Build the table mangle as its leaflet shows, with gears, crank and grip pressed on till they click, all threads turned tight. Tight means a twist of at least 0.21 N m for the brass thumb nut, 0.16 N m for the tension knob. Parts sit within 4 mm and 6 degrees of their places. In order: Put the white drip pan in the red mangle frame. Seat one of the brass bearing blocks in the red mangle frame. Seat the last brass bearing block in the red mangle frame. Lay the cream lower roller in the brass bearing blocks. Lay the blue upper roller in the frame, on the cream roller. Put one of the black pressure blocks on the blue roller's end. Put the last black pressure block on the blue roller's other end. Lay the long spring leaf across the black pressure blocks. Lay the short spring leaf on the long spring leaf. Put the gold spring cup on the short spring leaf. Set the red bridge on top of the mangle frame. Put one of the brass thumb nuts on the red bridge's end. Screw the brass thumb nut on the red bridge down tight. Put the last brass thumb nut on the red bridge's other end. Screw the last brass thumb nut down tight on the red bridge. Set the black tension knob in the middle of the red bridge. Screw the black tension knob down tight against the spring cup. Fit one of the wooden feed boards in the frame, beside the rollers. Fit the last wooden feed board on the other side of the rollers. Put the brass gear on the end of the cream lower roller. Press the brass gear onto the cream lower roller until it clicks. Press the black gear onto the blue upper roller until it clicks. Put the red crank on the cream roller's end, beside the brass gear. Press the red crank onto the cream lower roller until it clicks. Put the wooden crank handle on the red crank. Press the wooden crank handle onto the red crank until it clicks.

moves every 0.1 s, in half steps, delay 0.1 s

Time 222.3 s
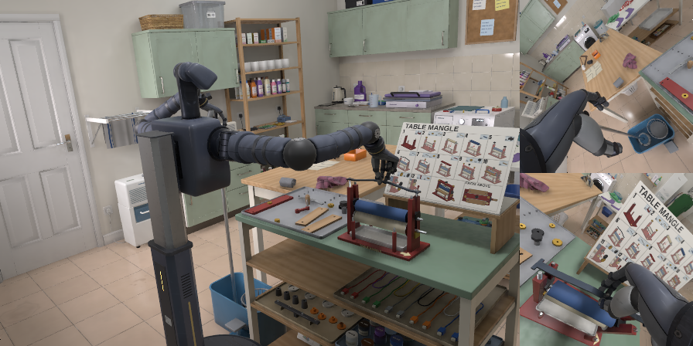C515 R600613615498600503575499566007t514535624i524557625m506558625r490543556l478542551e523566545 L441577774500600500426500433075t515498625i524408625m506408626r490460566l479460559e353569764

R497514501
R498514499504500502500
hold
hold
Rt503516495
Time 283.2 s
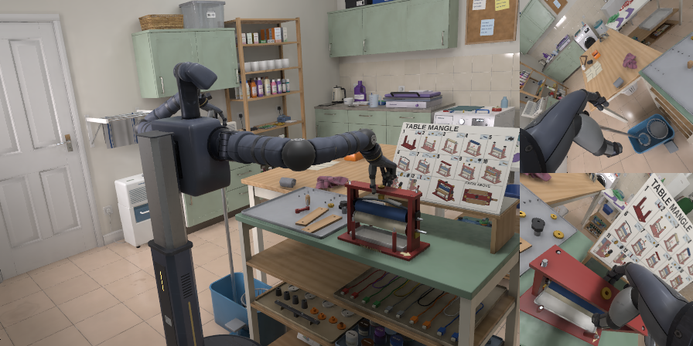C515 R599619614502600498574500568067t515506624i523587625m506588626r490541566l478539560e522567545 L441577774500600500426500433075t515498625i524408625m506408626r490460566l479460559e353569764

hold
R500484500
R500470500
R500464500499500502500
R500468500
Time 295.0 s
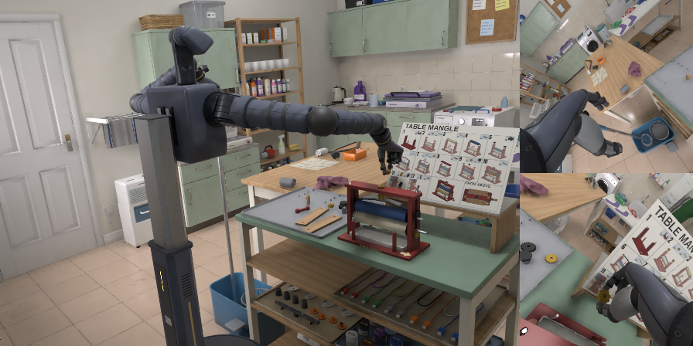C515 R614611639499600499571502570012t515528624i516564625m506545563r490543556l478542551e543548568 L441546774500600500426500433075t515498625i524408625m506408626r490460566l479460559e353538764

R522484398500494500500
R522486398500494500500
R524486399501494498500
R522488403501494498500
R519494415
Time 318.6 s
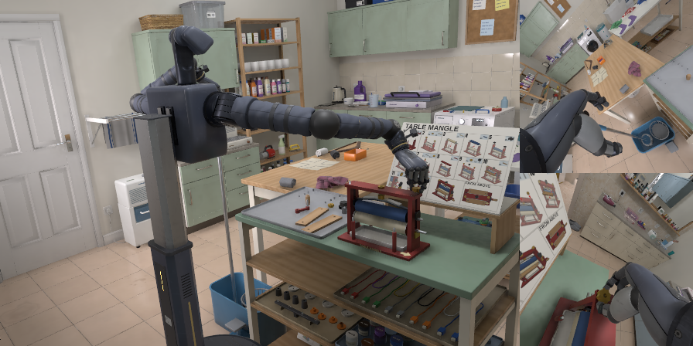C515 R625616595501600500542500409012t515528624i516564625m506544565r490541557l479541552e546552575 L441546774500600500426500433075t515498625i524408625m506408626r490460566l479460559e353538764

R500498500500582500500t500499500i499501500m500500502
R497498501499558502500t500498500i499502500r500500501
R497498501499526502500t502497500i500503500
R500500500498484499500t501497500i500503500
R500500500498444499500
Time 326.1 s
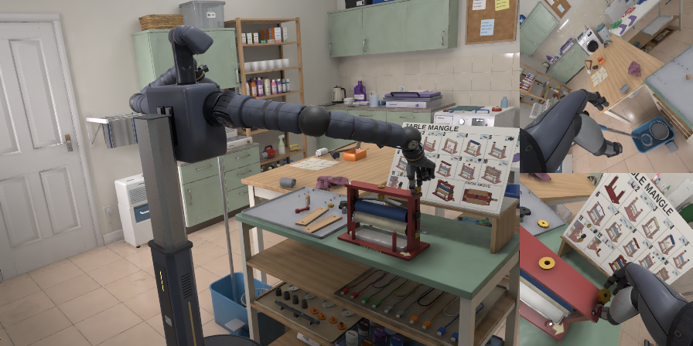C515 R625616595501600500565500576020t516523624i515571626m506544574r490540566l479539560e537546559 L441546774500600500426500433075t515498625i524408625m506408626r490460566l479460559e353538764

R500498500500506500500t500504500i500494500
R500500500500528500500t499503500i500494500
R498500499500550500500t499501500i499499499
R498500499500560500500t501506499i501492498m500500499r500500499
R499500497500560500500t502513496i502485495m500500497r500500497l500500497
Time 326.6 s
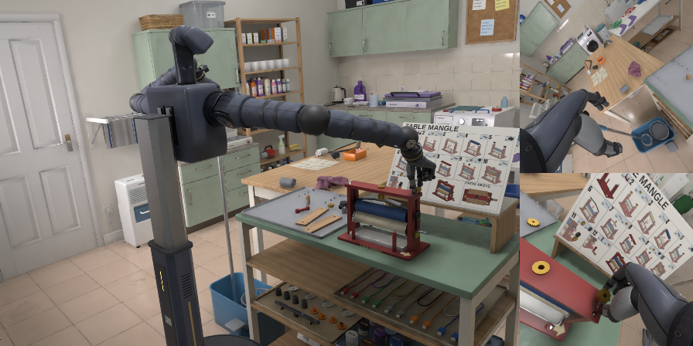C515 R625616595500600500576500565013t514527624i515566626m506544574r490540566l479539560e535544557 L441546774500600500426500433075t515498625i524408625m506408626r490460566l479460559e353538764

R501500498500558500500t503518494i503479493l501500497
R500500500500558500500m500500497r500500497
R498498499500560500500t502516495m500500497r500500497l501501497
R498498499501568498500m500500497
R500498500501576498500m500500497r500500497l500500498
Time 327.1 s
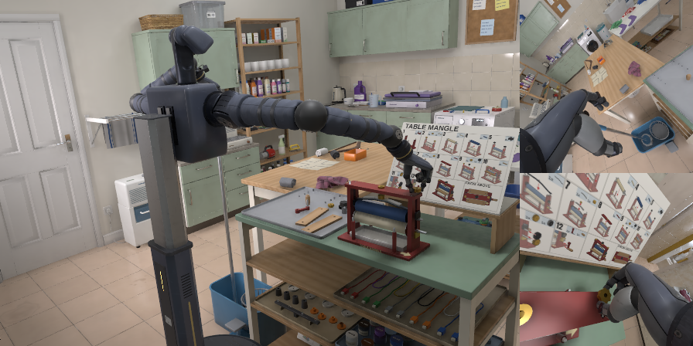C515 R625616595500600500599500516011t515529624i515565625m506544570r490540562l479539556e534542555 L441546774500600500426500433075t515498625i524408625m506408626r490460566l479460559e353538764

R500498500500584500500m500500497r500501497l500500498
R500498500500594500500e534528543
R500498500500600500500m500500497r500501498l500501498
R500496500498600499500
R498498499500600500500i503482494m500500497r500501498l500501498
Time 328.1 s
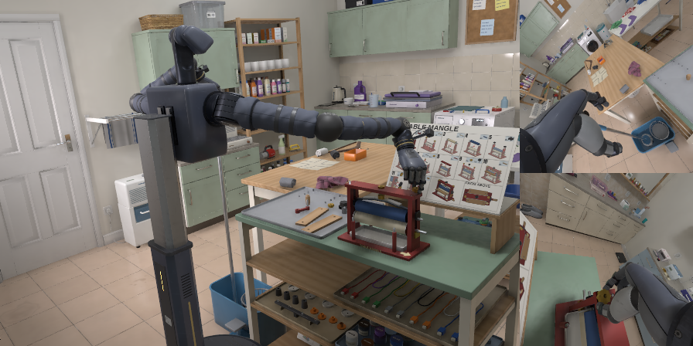C515 R625616595501600500502500400013t515527624i515565626m506545564r490541557l478541552e551556588 L441546774500600500426500433075t515498625i524408625m506408626r490460566l479460559e352538764

R497500501500506500500t501497500i501503500
R498502499500462500500t500496500i500505500m500500502r500500502l501500502
R499502497500430500500t500497500m500501504r500500504l501498503
R497500497500414500500m500500506r500499504l501499505
R499500497499406502500m500500506r500498503
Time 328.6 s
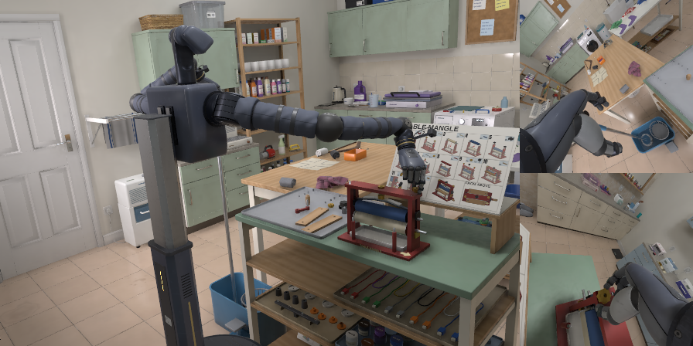C515 R625616595501600500510500401021t515522624i515571626m506544567r490540560l478540554e550556585 L441546774500600500426500433075t515498625i524408625m506408626r490460566l479460559e353538764

R500500500499402502500m500499504r500500502l500500503
R499500502502400501500i500499500m500499503r500500502
R499498502502400501500m500500502r500500502l500500502
R500498500502402501500r500500502
R501498498503408499500
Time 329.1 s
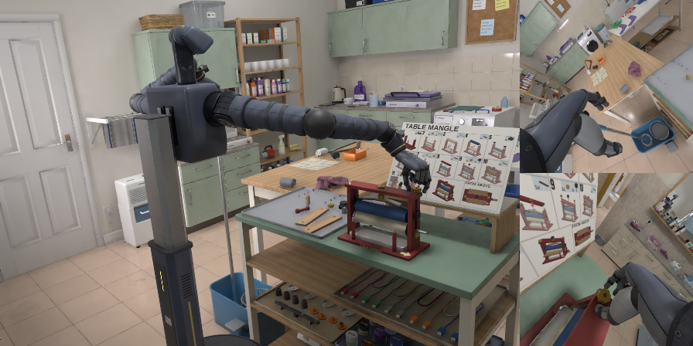C515 R625616595500600499585500447021t515522624i515572626m506543574r490539564l478539558e539548562 L441546774500600500426500433075t515498625i524408625m506408626r490460566l479460559e353538764

R501500498503414499500r500501501
R500500500502422501500r500501501
R502500501502432501500
R503498499501440498500
R503498497501442498500
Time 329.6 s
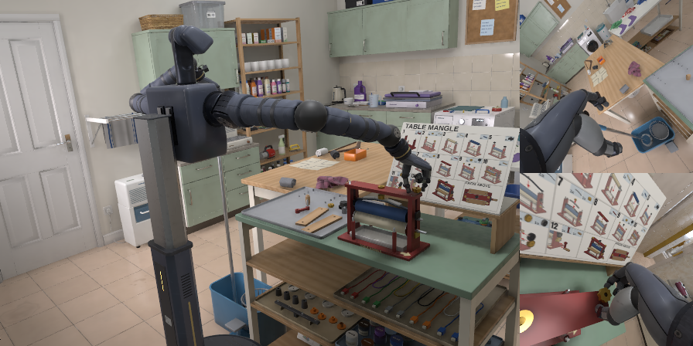C515 R624616595499600499598501520021t515522624i515572626m506544574r490540566l478539559e534542555 L441546774500600500426500433075t515498625i524408625m506408626r490460566l479460559e352538764

R502498496500442500500
R500500500502442501500
R501500503502440501500
R501498503501452498500
hold
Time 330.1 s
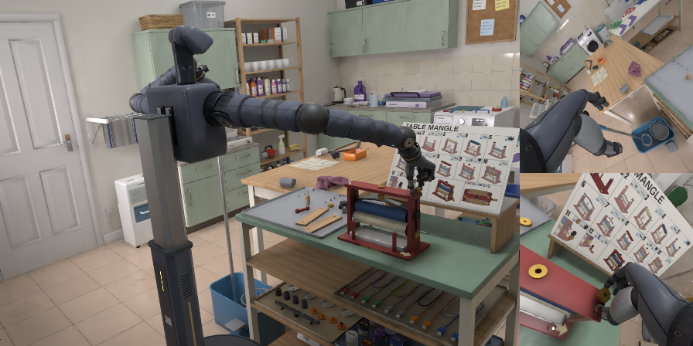C515 R625616595500600500574501568021t515522624i515572626m506544574r490540566l478539559e536545557 L441546774500600500426500433075t515498625i524408625m506408626r490460566l479460559e352538764

R499500502500494500500
R498500499
hold
hold
hold
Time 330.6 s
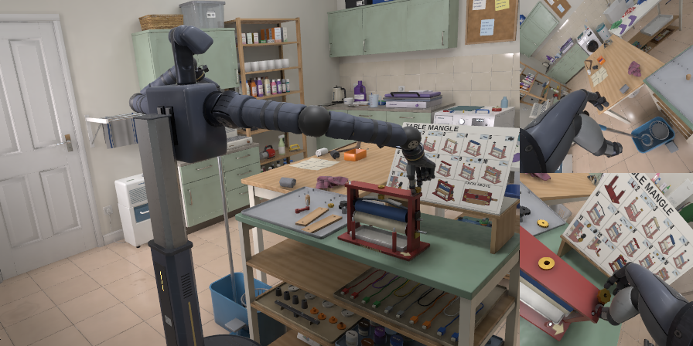C515 R625616595500600500566500575021t515522624i515572626m506544574r490540566l478539559e537546559 L441546774500600500426500433075t515498625i524408625m506408626r490460566l479460559e352538764

hold
hold
R501500498
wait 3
R499500502500490500500t500504501i500494500
R499500502500482500500
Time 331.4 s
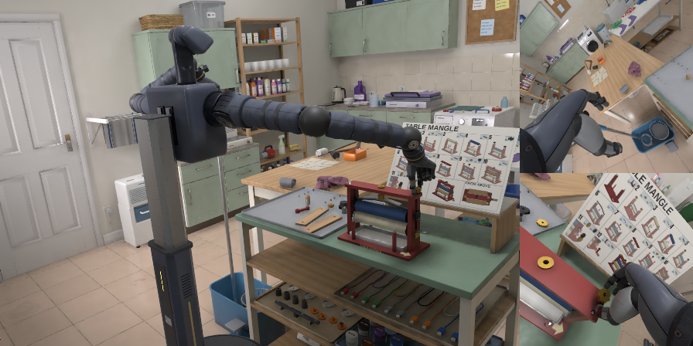C515 R625616595500600500566500575021t515522624i515572626m506544574r490540566l478539559e537546559 L441546774500600500426500433075t515498625i524408625m506408626r490460566l479460559e352538764

Rt500504500i500493500
R500500500500504500500t499506500i500493500
R499500497500528500500t500506500i500498500
R499500497500550500500t500503499i500495499
R499502497500560500500t502509497i502488496m500500498r500500498l500500499
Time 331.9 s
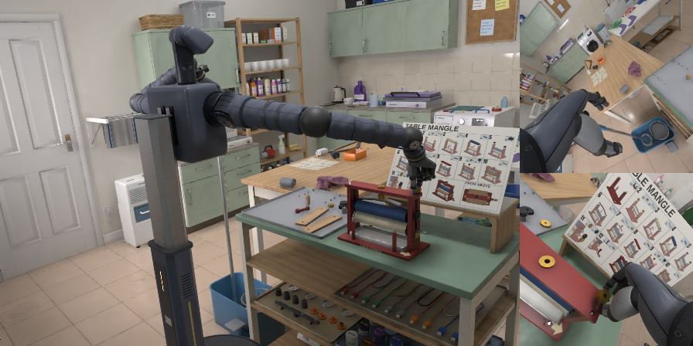C515 R625616595500600500567500574013t515527625i515565626m506544574r490540566l478539559e537546559 L441546774500600500426500433075t515498625i524408625m506408626r490460566l479460559e352538764

R498502499500560500500t502515495i503480493m500500497r500500497l501500497
R498500499500560500500t502518495i503478493m500500497
R498500499500558500500i503479493m500500497r500500497l501501497
R498500499500560500500m500500497r500500497
R498500499500568500500m500500497l500500498
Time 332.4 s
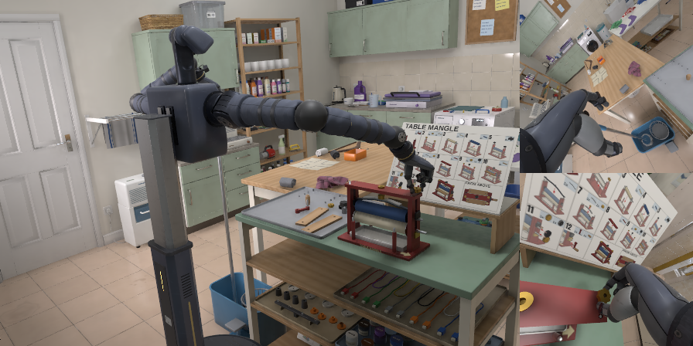C515 R625616595500600500596500529011t515528624i515564626m506544571r490540563l479539556e534541555 L441546774500600500426500433075t515498625i524408625m506408626r490460566l479460559e352538764

R498498499500574500500t503517495m500500497r500500497l500500498
R500500500500582500500
R500500500500592500500i503480493m500500497r500501497l500501498
R499498502498600499500
R499498502498602499500m500500497l500501498e542544568
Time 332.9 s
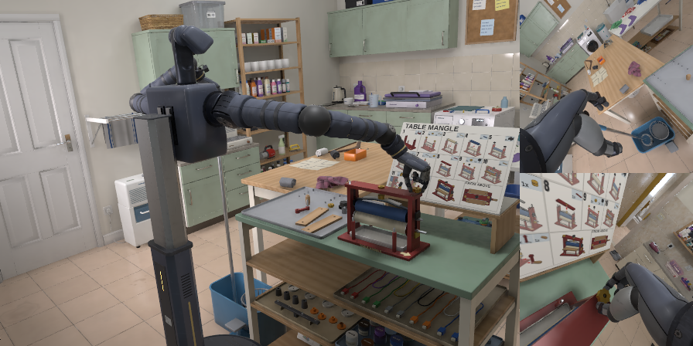C515 R625616595500600501591500459011t515528624i515564626m506544567r491540559l479540553e538547560 L441546774500600500426500433075t515498625i524408625m506408626r490460566l479460559e353538764

R500498500500602500500m500500497r499501499
R500498500499602502500
R499498502499600502500t501510498i501491498m500501500
R500498504500592500500t501501500i500501500m500500502r501499500l500500501
R499498502500580500500t501499500i500502500
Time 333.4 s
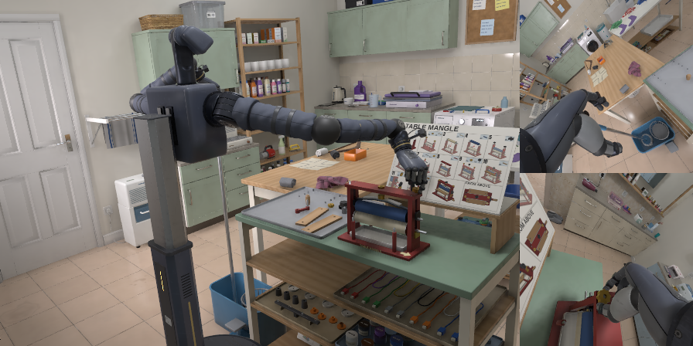C515 R625616594501600500521500402012t514527624i515563626m507544563r490542557l478541552e548558581 L441546774500600500426500433075t515498625i524408625m506408626r490460566l479460559e353538764

R497500501499550502500t502498500i500503500
R497500501499512502500t502497500i500503500
R498500499500468500500t501495500i500506500m500500502r500500502l500500501
R498500499502436501500t500497500i500506499r499500504l501499504e478492414
R497500497501418503500i500503500m500499507r499499504l500499503
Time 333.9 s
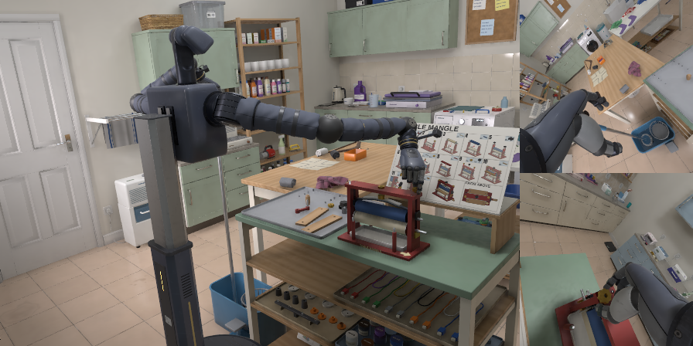C515 R625616595501600499494499400019t515523625i515569626m507544565r491541558l478541553e551559592 L441547774500600500426500433075t515498625i524408625m506408626r490460566l479460559e353538764

R498500499500408500500m500500506r499500506l500500503
R499500502500402500500i500499500m500500506r500500504l501498503
R499500502502400501500m500500502r500501503
R500500500502400501500t500501500m500500502r500500502l501499503
R498500499502402501500
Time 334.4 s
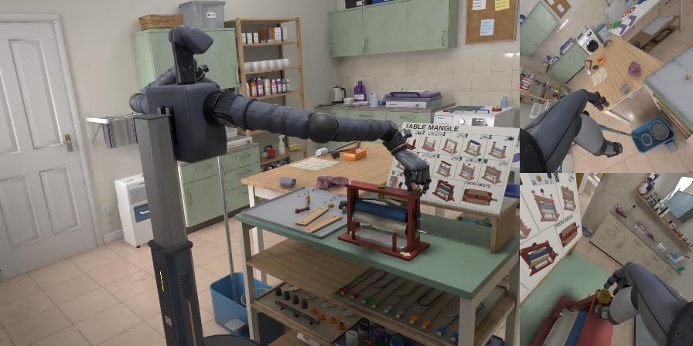C515 R625616595500600499571499429021t515521625i515572626m507544573r490540565l479539558e542552567 L441546774500600500426500433075t515498625i524408625m506408626r490460566l479460559e352538764

R499500497500406500500
R501500498500414500500
R503500499502420501500
R503500499502430501500
R503500497503438499500t500499500
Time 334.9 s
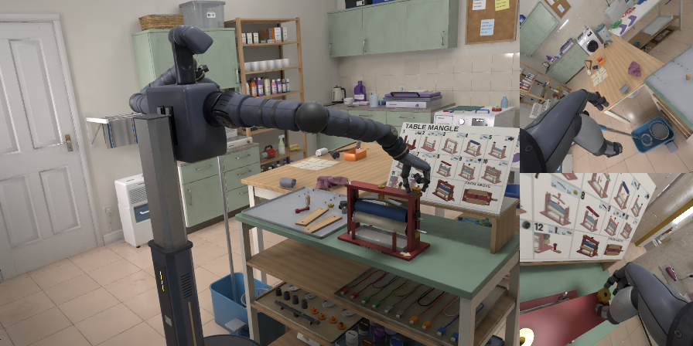C515 R624616595500600499600501506020t515522624i515572625m507544574r490540566l479539560e534542555 L441546774500600500426500433075t515498625i524408625m506408626r490460566l479460559e352538764

R503500499503442499500
R502500496500444500500
R501500498500442500500
R502500501500440500500
R501498503501450498500
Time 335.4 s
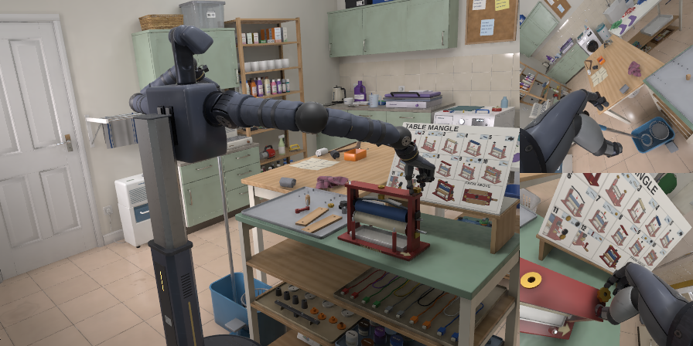C515 R625616594500600499582501557021t515522624i515572625m507544574r490540566l479539560e535543556 L441546774500600500426500433075t515498625i524408625m506408626r490460566l479460559e352538764

R500498504503472499500
hold
hold
hold
hold
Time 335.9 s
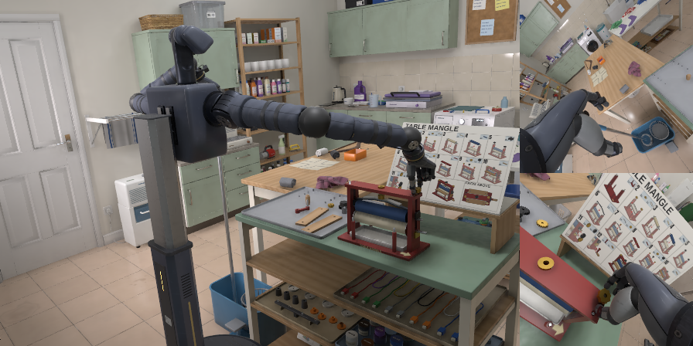C515 R625616595500600500566500575021t515521624i515572625m507544574r490540566l479539560e537547559 L441546774500600500426500433075t515498625i524408625m506408626r490460566l479460559e352538764

R500500500500486500500t500503500i500497500
R500500500500476500500t500505500i500495500
Rt500505500i500495500
R501502498500504500500t500505500i500495500
R501500498498530499500t500505500i500495500
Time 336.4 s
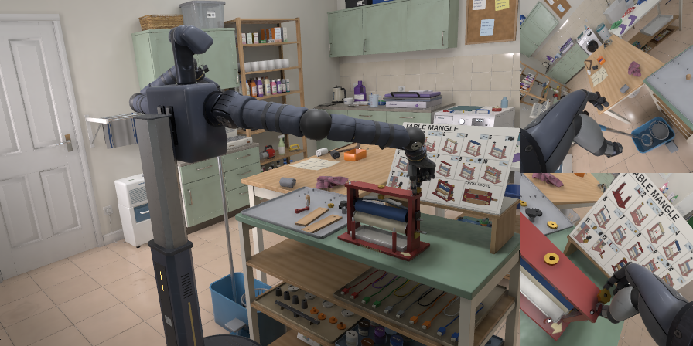C515 R625616595500600500558500581015t515526624i515568626m507544574r490540566l479539560e538549560 L441546774500600500426500433075t515498625i524408625m506408626r490460566l479460559e352538764

R499500497497550501500t499500500i500494500
R498500499500560500500t500506498i501493498m499500499l500500499
R498502499501560498500t502512496i502486495m500500497r500500497l500500498
R498502499500560500500t503519494i503481493l501500497
R498500499500558500500m500500497r500500497
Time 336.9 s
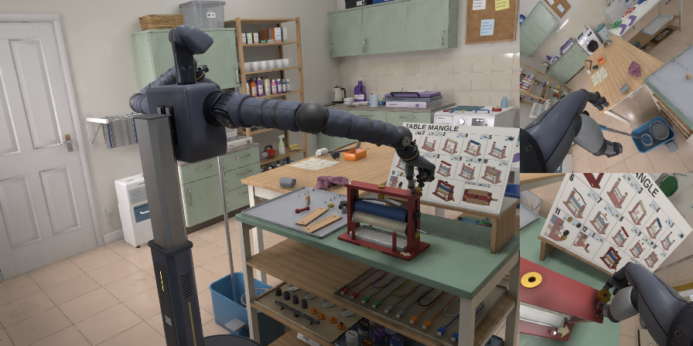C515 R625616595500600500587500550012t514528624i515565626m506544573r490540565l479539559e534543555 L441546774500600500426500433075t515498625i524408625m506408626r490460566l479460559e352538764

R498500499500560500500t503517495m500500497r500500497l501500497
R500500500500566500500m500500497r500500497
R500498500500572500500m500500497r500500497l500500498
R500498500501580498500m500500497r500500497l500500498
R500500500501592498500e530532537
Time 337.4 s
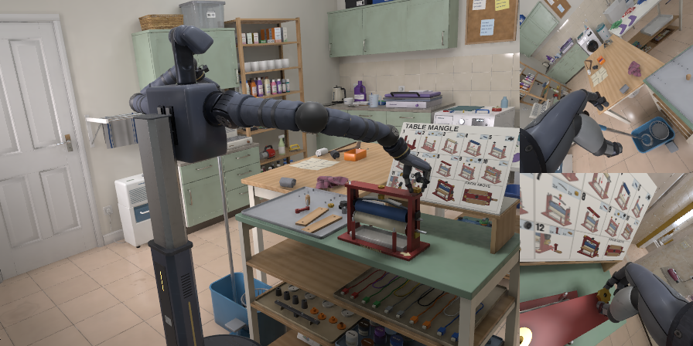C515 R625616595500600500600500494011t515529624i515565625m507544568r490540561l479539555e535543556 L441546774500600500426500433075t515498625i524408625m506408626r490460566l479460559e352538764

R500498500500600500500m500500497r500501498l500501498
R502498501497602501500
R500500500497604501500m500500497r500501498e547542583
R500498500500604500500
R500498500500600500500t502510498i501490498m500500499
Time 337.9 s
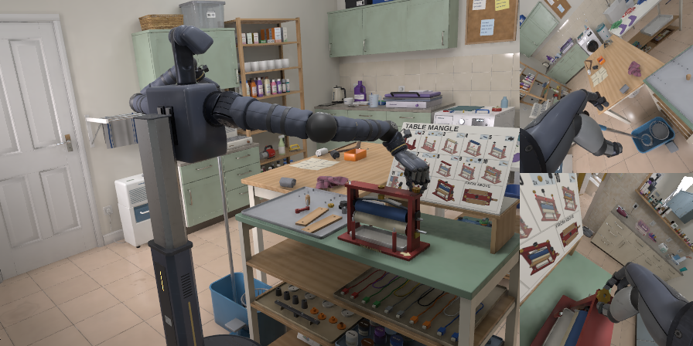C515 R625616595501600500557500418011t515528624i515564625m507544564r490541558l479540552e544553570 L441546774500600500426500433075t515498625i524408625m506408626r490460566l479460559e353538764

R500498500499592502500t501501500i500499500m500500501r500500501
R500500500499582502500t501499500i500502500
R497500501500554500500t501498500i500503500
Rt501497500i500504500m500500501
R498500499499476502500t501496500i500504500m500500503r500500502l500500502
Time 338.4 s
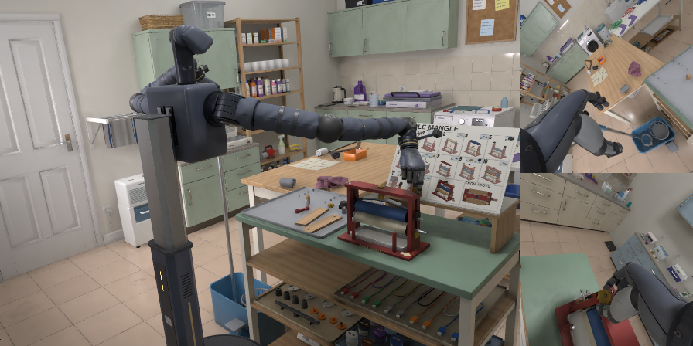C515 R625616595501600500485500401015t514525624i515567626m507544564r491541558l479540552e552558595 L441546774500600500426500433075t515498625i524408625m506408626r490460566l479460559e353538764

R499500497499440502500i500504500m500499506r500500504
R499500497500420500500m500500506l500500504
R498500499502410501500i500501500m500500506e466474401
R498500499502404501500r499500502l500500503
R499500502502402501500
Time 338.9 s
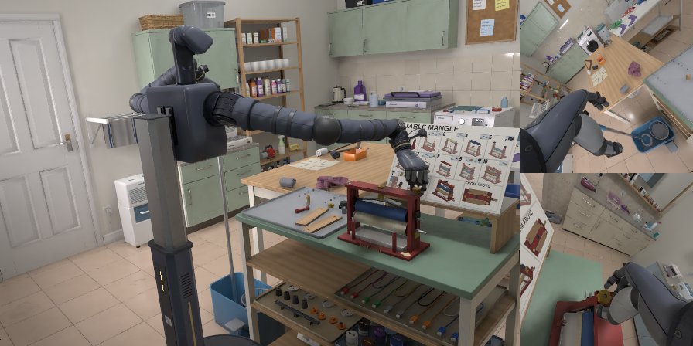C515 R625616595501600499537499407021t515522624i515572626m507544571r491541562l479540556e547556577 L441546774500600500426500433075t515498625i524408625m506408626r490460566l479460559e353538764

R499500502500400500500m499500501r500500502l500500502
R500500500500400500500r500500502
R501500498502404501500m500500501r500500502
R501500498502412501500m500500501r500500502
R501500498502420501500l501499501
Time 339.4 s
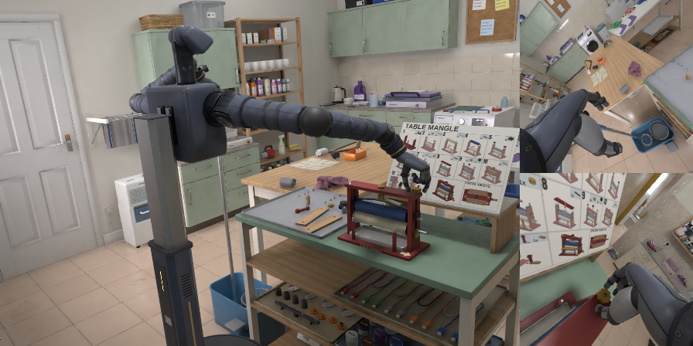C515 R625616595500600499596500473021t515522624i515572626m506543574r490541565l478540559e536545558 L441546774500600500426500433075t515498625i524408625m506408626r490460566l479460559e352538764

R501500498502428501500
R503500499503436499500
R503500499501442498500
R503500497500444500500
R503500499500442500500
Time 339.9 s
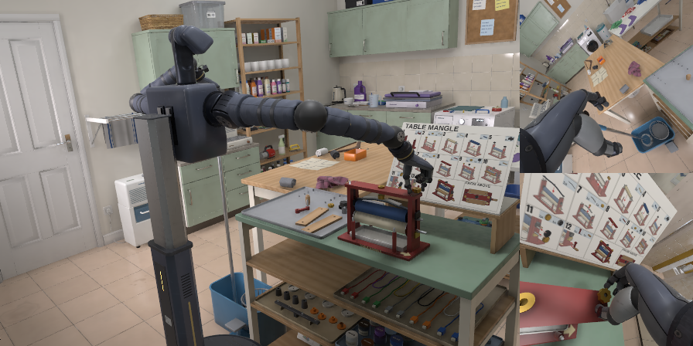C515 R624616595500600499593500537021t515522624i515572626m506543574r490540566l479539560e534542555 L441546774500600500426500433075t515498625i524408625m506408626r490460566l479460559e352538764

R502500501500440500500
R500500500503446499500
R501498503503468499500
R499498502501488498500
hold
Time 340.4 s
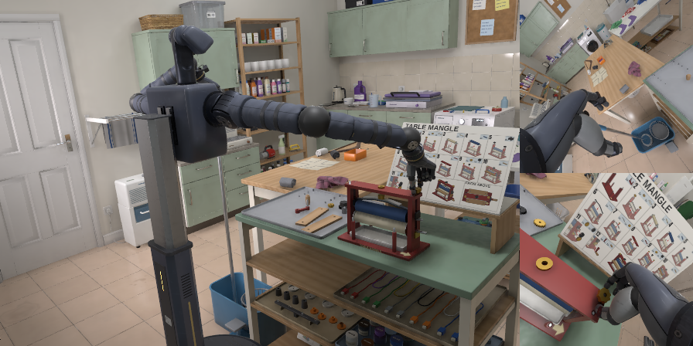C515 R625616595500600500567500574021t515521624i515572626m506543574r490540566l479539560e537546558 L441546774500600500426500433075t515498625i524408625m506408626r490460566l479460559e352538764

R498500499500500500500
hold
R501500498500494500500t500505500i500494500
R500500500500480500500
R500500500500480500500i500494500
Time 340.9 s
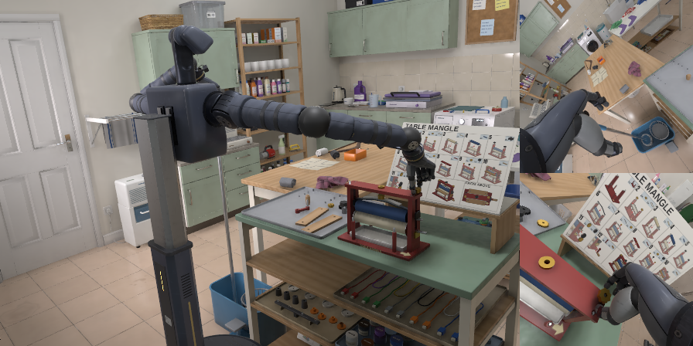C515 R625616595501600500565499576020t515522624i515571626m506543574r490540566l479539560e537547559 L441546774500600500426500433075t515498625i524408625m506408626r490460566l479460559e352538764

R500500500499492502500t500504500i500494500
R500500500499516502500t500504500i500499499
R500502500498542499500t500504500
R499502497498556499500t501504499i501493498
R498502499500560500500t502510497i502485497m500500497r500500497l500500498
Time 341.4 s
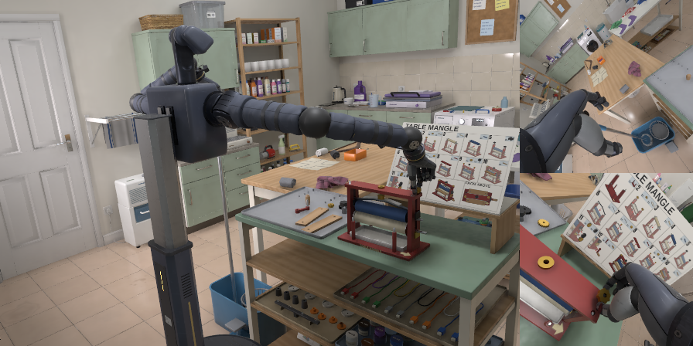C515 R625616595500600499569500572013t514527625i515567625m506543574r490540566l479539560e536546558 L441546774500600500426500433075t515498625i524408625m506408626r490460566l479460559e353538764

R500502500500560500500t503516495i503478494
R500500500500560500500t503517495i503478493m500500497r500500497l501500497
R497500501501560498500m500500497r500500497
R497500501501564498500m500500497r500500497l501501497
R498500499500568500500m500500497r500500497
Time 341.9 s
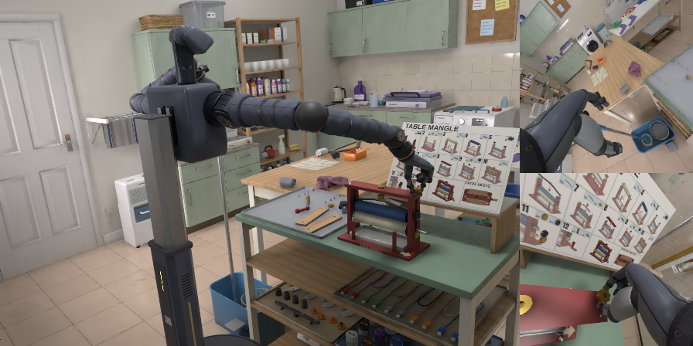C515 R625616595500600500597500525011t514528624i516564626m506544571r490540562l479539557e534542555 L441546774500600500426500433075t515498625i524408625m506408626r490460566l479460559e353538764

R500500500500574500500m500500497r500500497l500500498
R499500502500586500500m500500497l500500498
R499500502500596500500i502481494m500500497r500501497l500500498e535534545
R500500500500602500500
R499500502497604501500m500501498l500501499
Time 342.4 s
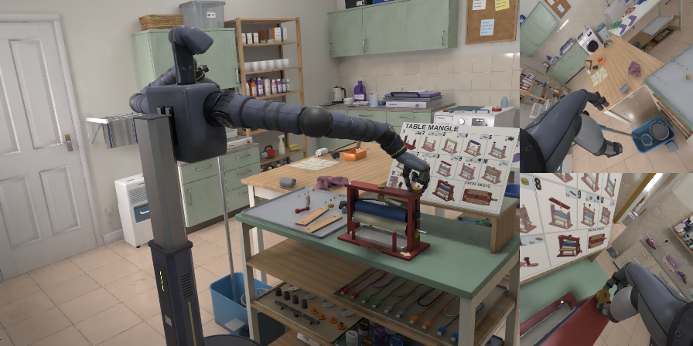C515 R625616595501600501588500453011t515528624i515564626m506544566r490540558l479540553e538547561 L441546774500600500426500433075t515498625i524408625m506408626r490460566l479460559e353538764

R499500502497604501500
R499500502499602502500t503515496i503485495r500501499
R499500502499596502500t502506499i501494499
R500500500499588502500t501499500i500501500m500499501r500499500l500499500
R499500502500570500500t501498500i499502500r500499501
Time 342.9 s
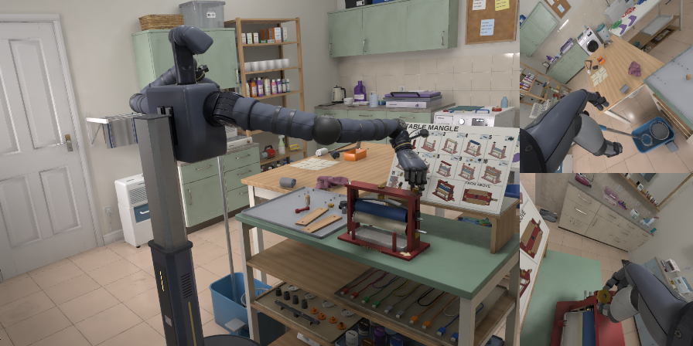C515 R625616595501600500515500401012t514527624i516564626m506545564r491542557l479541552e549558583 L441546774500600500426500433075t515498625i524408625m506408626r490460566l479460559e353538764

R499500502500538500500t502497500i500503500
R499500502499500502500t501497500i500503500
R498500499499458502500t500496500i500506499m500499503r500500503l501499502e487494444
R496500498500430500500t500498500i500506499m500498504r500500504l501499505
R495500496499414502500i500503500m500500506
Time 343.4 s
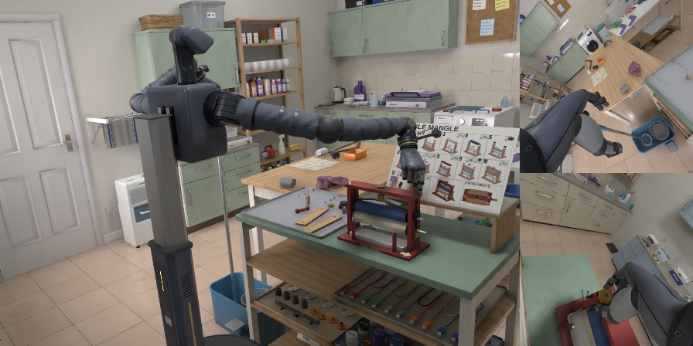C515 R626616595501600499497500400019t515522624i515569626m506543565r491541558l479539552e551558591 L441546774500600500426500433075t515498625i524408625m506408626r490460566l479460559e352538764

R498500499501406503500m500501506
R500500500502402501500i500499500m500501505r499500502l500500502
R500502500502400501500m500500502l500500502
R498502499500400500500m500500502r500500502
R498502499500402500500r500500502l500500502
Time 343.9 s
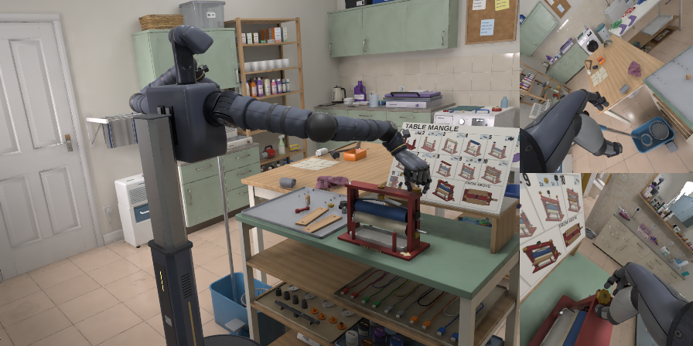C515 R625616595500600500574500433021t515522624i515572625m506543573r490541563l479539558e541551566 L441546774500600500426500433075t515498625i524408625m506408626r490460566l479460559e352538764

R498502499502408501500m500501501r500500502
R501502498502414501500r500500502
R503502497500424500500
R503502497500434500500
R502502496502440501500
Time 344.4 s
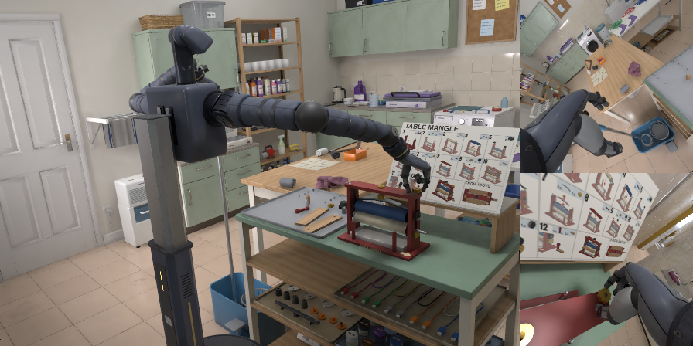C515 R624616595500600499600500509021t516522624i515572625m507544574r490541566l479539560e534542555 L440546774500600500426500433075t515498625i524408625m506408626r490460566l479460559e352538764

R502502496503444499500
R503502497501444498500t499499500
R503502497500442500500
R503502499500442500500
R502500501503454499500
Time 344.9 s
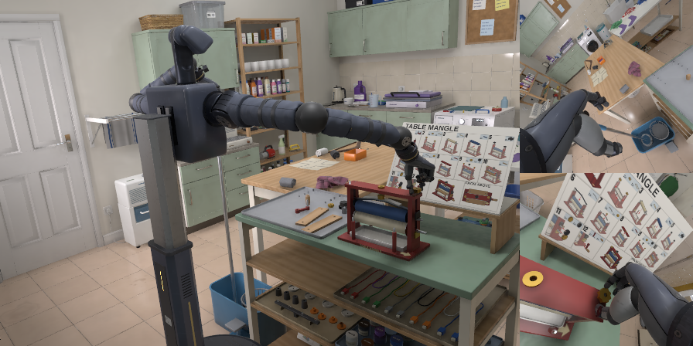C515 R624616595500600499580501559021t515522624i515572625m507544574r490541566l479539560e535544556 L440546774500600500426500433075t515498625i524408625m506408626r490460566l479460559e352538764

R501500503503476499500
hold
hold
Rt500501500
R501500498500492500500t500505500i500495500
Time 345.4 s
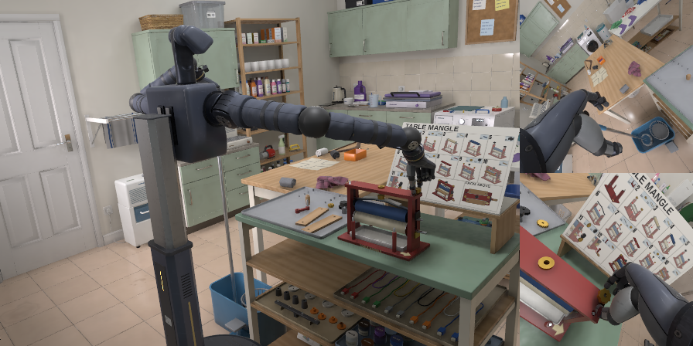C515 R625616595500600500566499575022t515521624i515572625m507544574r490541566l479539560e537547559 L441546774500600500426500433075t515498625i524408625m506408626r490460566l479460559e352538764

R501500498498476499500
R500502500500476500500t500505500
R502502501500490500500t500504500i500495500
R500502500500514500500t500504500i500495500
R500502500500542500500t500504500i499500500
